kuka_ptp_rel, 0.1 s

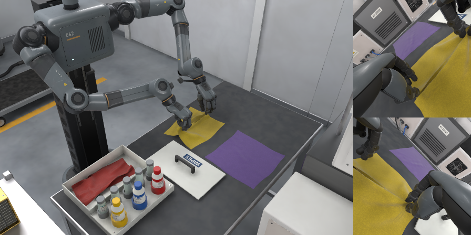R joints 47 1 -73 75 8 -68 70, 526 204 60, 5 1 -100, 95 32 5, 0, tips 15 35 123, 24 49 124, 6 50 124, -14 43 56. L joints 16 90 -61 113 12 -25 82, 498 373 52, 4 -1 -100, -100 3 -4, 14, tips 16 -31 123, 25 -63 125, 6 -62 125, -13 -41 66. Torso joints 730. Base. Camera 1355 -593 1039, -58 52 -63, 67 74 0

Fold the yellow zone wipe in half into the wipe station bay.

R: PTP_REL {A1 0.20, A2 0.00, A3 0.60, A4 0.74, A5 0.49, A6 -1.05, A7 -0.33}
L: PTP_REL {A1 0.24, A2 0.89, A3 -0.03, A4 0.69, A5 0.66, A6 0.12, A7 -0.40}
L: GRIP(21.9)
L: SET_thumb({thumb_x -0.2, thumb_y 1.6, thumb_z -0.1})
L: SET_index({index_x 0.0, index_y -2.0, index_z 0.0})
L: SET_middle({middle_x 0.0, middle_y -1.6, middle_z 0.1})
